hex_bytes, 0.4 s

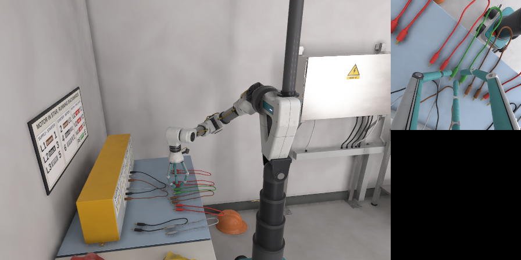R -119 784 1223, 0 100 0, 25 0 -97, 25, tips 0 -19 199, 17 10 199, -16 9 199. Base. Camera 1675, -1 36 93, 100 3 0

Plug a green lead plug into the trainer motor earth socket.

7EF80B93B7FD80381CDBB800800800800800800800800800800800800
